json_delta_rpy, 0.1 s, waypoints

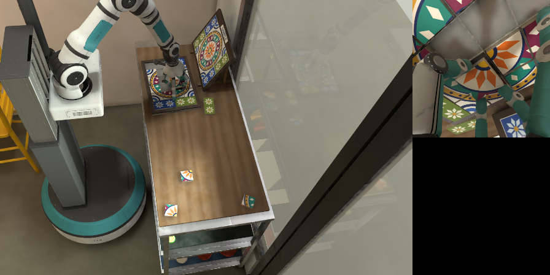R 515 192 57, 14 1 -99, 99 6 14, 54, tips 0 -35 147, 100 -32 139, 20 28 147, -20 29 146, -100 -32 139. Base. Camera 299 -1087 1539, 17 52 -83, 98 -18 9

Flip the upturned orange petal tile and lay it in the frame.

{"arm": {"position": {"x": 0.5, "y": 0.1, "z": -2.6}, "rotation": {"roll": 0.2, "pitch": 0.0, "yaw": -0.3}, "grip": 0.25, "thumb": {"thumb_x": 0.0, "thumb_y": 4.3, "thumb_z": -0.8}, "index": {"index_x": -0.1, "index_y": 0.1, "index_z": 0.1}, "middle": {"middle_x": -1.8, "middle_y": -3.5, "middle_z": -1.0}, "ring": {"ring_x": 1.4, "ring_y": -2.5, "ring_z": -0.7}, "little": {"little_x": 0.1, "little_y": 0.0, "little_z": 0.1}}, "base": {"forward": -0.8, "left": -0.4, "turn_left": 0.0}}
